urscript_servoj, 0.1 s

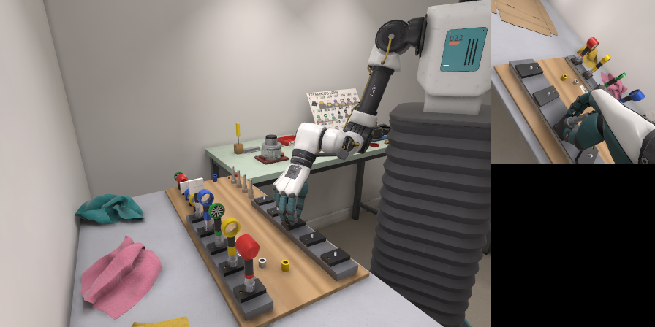R joints 4 13 103 8 -70 9, 466 -308 64, -1 0 -100, 99 -10 -1, 26, tips 15 26 124, 24 68 125, 6 68 125, -10 40 65, -22 40 58. Torso joints 442. Base. Camera 1088 -24 459, -77 -54 -34, -56 83 -4
servoj([0.0679, 0.2287, 1.8027, 0.1333, -1.2302, 0.1588])
rq_move(185)
set_thumb([0.015, 0.026, 0.124])
set_index([0.024, 0.068, 0.125])
set_middle([0.006, 0.068, 0.125])
set_ring([-0.010, 0.040, 0.065])
set_little([-0.022, 0.040, 0.058])
set_torso([0.442])
set_base([0.000, 0.000, 0.0000])

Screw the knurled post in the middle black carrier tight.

servoj([0.0997, 0.3986, 1.7729, 0.6051, -1.2430, -0.3186])
rq_move(187)
set_thumb([0.014, 0.026, 0.124])
set_index([0.024, 0.067, 0.125])
